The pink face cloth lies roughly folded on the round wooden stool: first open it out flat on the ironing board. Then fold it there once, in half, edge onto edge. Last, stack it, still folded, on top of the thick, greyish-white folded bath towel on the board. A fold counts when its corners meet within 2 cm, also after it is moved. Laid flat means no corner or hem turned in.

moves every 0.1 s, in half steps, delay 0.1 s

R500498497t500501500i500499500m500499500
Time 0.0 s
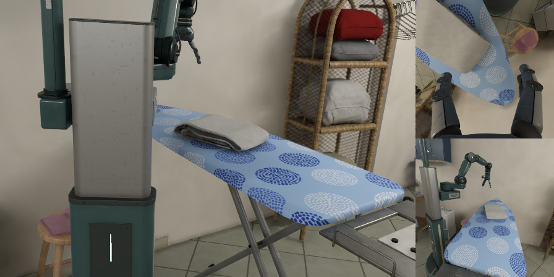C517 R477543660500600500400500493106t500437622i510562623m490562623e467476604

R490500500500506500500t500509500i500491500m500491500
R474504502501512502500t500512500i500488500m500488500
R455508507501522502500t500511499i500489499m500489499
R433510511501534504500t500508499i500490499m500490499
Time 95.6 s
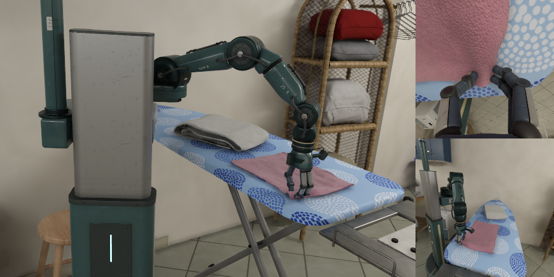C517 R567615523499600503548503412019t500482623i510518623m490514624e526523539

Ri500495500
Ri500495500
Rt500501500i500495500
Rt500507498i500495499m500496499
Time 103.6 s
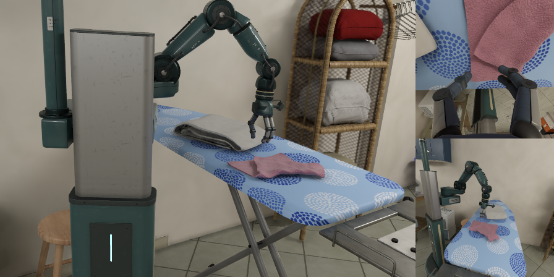C517 R548593585495600494570499429042t500471622i510528623m490528623e507499582

R511474491506436511500
R511474489509436511500
R513474490509434511500
R511474491510434510500
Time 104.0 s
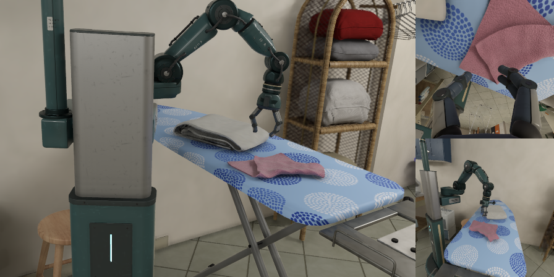C517 R551587583490599495595509471042t500471622i510528623m490528623e509499578

R511474491510436510500
R511474491510436510500
R511474491512436509500
R511472491515436509500
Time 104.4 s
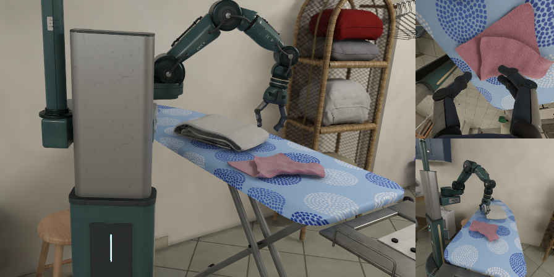C517 R554581582484599496596516521042t500471622i510528623m490528623e512500575

R511472491515436509500
R511474491515436509500
R511474491516436508500
R511474491516436508500
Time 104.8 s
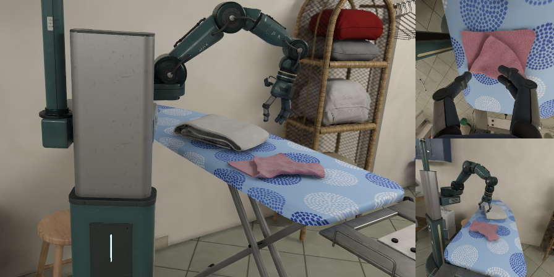C517 R556575580479598498573517566042t500471622i510528623m490528623e515502572

R511474491519436508500
R511474491519436508500
R511476491518440507500
R510478493518446507500
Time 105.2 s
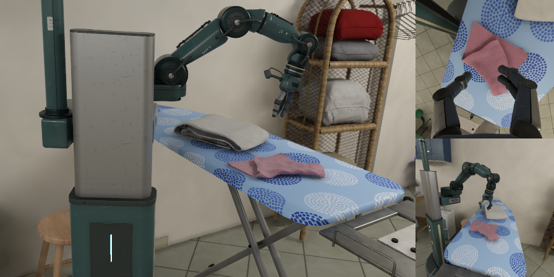C517 R559570578474597500538510592042t500471622i510528623m490528623e518504570

R506480495515456506500
R504486495510468503500
R500492497506482501500
hold
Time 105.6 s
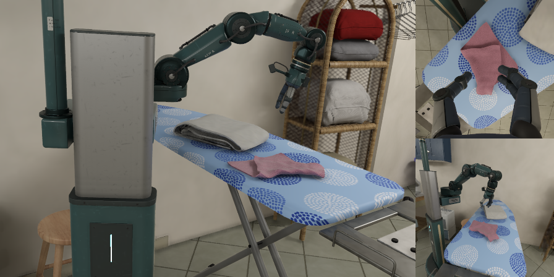C517 R561566576470595501505501600042t500471622i510528623m490528623e521508568

R497498502500498500500
hold
R498500501
hold
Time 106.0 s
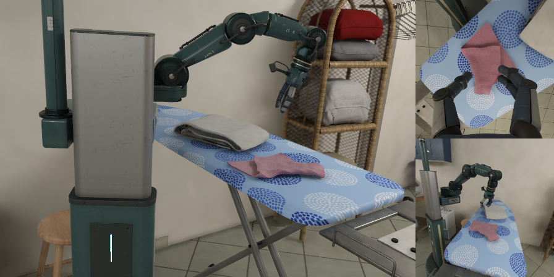C517 R561566576470595501502500600042t500471622i510528623m490528623e521508568

hold
R506510501499502496500t500505500i500495500m500495500
R518526501498506491500
R534544499498508484500t500505500i500495500m500495500
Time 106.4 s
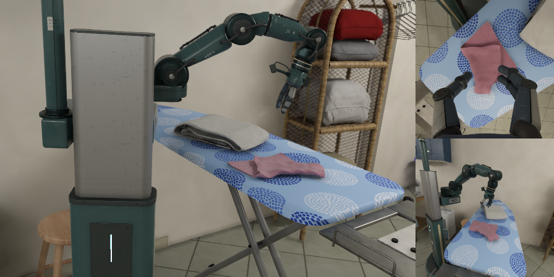C517 R563568576472596501503500600038t500473622i510526623m490526623e522509568

R547558499497510477500t500504499m500496499
R557572499496514472500t500511497i500491498m500491498
R566582500496516468500t500504499i500497499m500496499
R570586499494516466500t500498501i500501500m500501500
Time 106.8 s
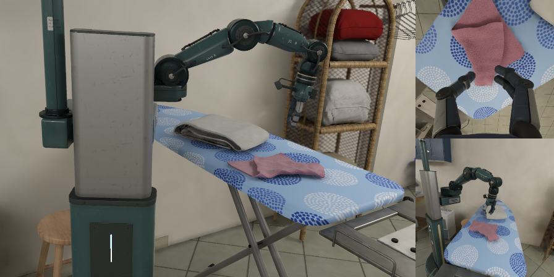C517 R575582576488599500512501599023t500482621i510520622m490519622e526515569

R568586500494516466500i500503501
R564578501496514468500m500503501
R556570500496512472500
R537556499497510480500
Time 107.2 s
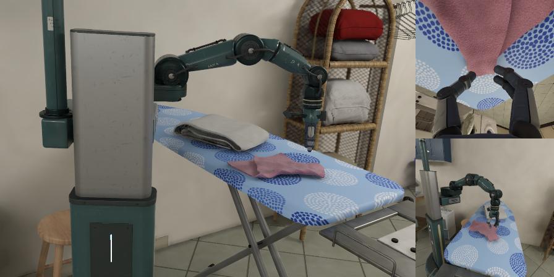C517 R590600575511599496523501597029t500478622i510522623m490522623e530527571

R523544500499506486500
R511536501500502490500
R504534502500502493500
R500530500
